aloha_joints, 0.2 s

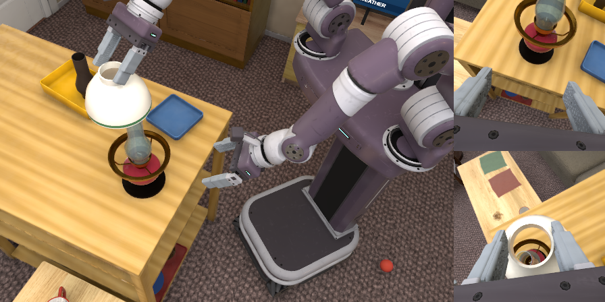R joints 5 28 -7 100 47 23 118, 622 -174 1190, 67 23 -71, 33 -94 1, 56. L joints -16 -4 68 93 139 28 21, 462 6 993, 56 -48 -67, -65 -76 0, 94. Torso joints 754. Base. Camera 718 433 1752, -32 -48 -81, -89 45 8
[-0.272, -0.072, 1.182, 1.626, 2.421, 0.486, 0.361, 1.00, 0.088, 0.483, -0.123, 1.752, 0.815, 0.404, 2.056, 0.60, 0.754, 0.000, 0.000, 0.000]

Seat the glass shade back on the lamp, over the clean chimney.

[-0.272, -0.070, 1.182, 1.624, 2.422, 0.486, 0.361, 1.00, 0.048, 0.432, -0.096, 1.823, 0.893, 0.377, 1.980, 0.49, 0.754, 0.000, 0.000, 0.001]
